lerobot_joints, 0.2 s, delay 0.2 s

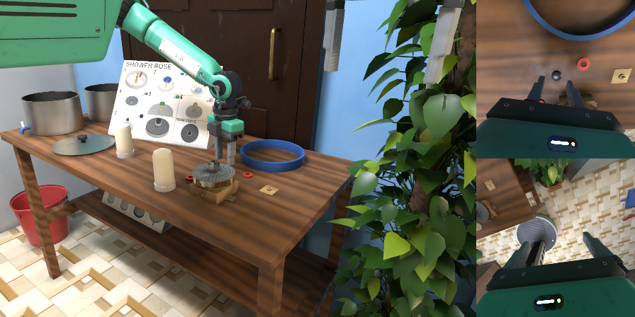R joints -21 128 9 142 -79 53 -121, 357 -321 1118, 1 -1 -100, 0 -100 1, 110. L joints 71 30 -112 90 -109 60 -117, 540 150 799, -1 0 -100, -8 -100 0, 45. Torso joints 762. Camera -37 -487 1167, 65 65 -39, 71 -70 1
{"right_j1.pos": -21.2, "right_j2.pos": 128.0, "right_j3.pos": 9.3, "right_j4.pos": 142.1, "right_j5.pos": -79.2, "right_j6.pos": 53.3, "right_j7.pos": -120.8, "right_grip.pos": 100, "left_j1.pos": 71.1, "left_j2.pos": 30.4, "left_j3.pos": -111.7, "left_j4.pos": 90.2, "left_j5.pos": -108.6, "left_j6.pos": 60.2, "left_j7.pos": -116.8, "left_grip.pos": 41, "t1.pos": 761.6}

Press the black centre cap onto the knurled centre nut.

{"right_j1.pos": -21.2, "right_j2.pos": 128.0, "right_j3.pos": 9.3, "right_j4.pos": 142.1, "right_j5.pos": -79.2, "right_j6.pos": 53.3, "right_j7.pos": -120.9, "right_grip.pos": 100, "left_j1.pos": 70.4, "left_j2.pos": 29.9, "left_j3.pos": -111.9, "left_j4.pos": 89.3, "left_j5.pos": -109.3, "left_j6.pos": 59.5, "left_j7.pos": -116.9, "left_grip.pos": 41, "t1.pos": 761.6}
